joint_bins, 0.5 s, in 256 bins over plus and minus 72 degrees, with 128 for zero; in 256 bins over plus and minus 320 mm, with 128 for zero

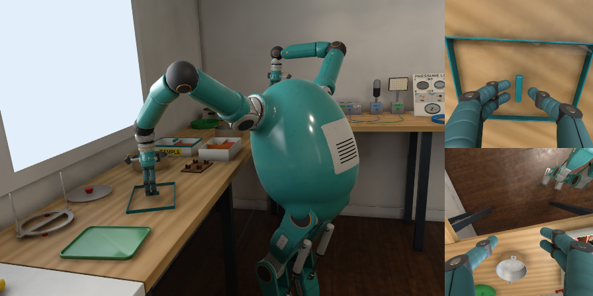R joints 21 127 9 107 -54 83 95, 398 -388 244, 8 3 -100, -34 94 0, 70, tips 0 -44 146, 12 43 147, -12 43 147. L joints 64 131 -78 124 -73 53 -30, 264 518 37, -1 0 -100, 79 -61 -1, 28, tips 0 23 145, 12 -22 146, -12 -22 146. Torso joints 436. Base. Camera -839 1177 507, 71 -66 -26, -69 -72 -7

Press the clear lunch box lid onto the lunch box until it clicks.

128 128 128 128 128 128 128 141 128 128 128 128 128 128 128 128 128 127 126 127 128 126 126 129 46 128 126 128 128 130 128 128 130 128 128 128 128 128
